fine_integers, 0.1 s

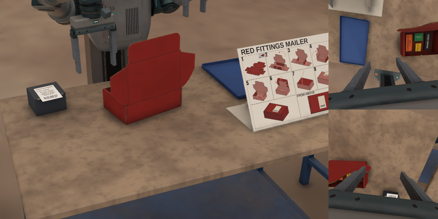R 752 -289 278, 1 1 -100, 12 -99 -1, 109. L 507 173 330, 1 -1 -100, 31 -95 1, 80. Base. Camera 2156 -630 917, -81 33 -49, 38 93 1
75198,-28872,27818,-31242,-1944,-102,10867,50663,17319,32960,30962,4891,130,7963,0,0,0

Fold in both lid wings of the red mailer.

75200,-26855,27961,-31271,-1535,-89,11502,55596,19011,34578,30822,5700,119,9560,1,-5,1
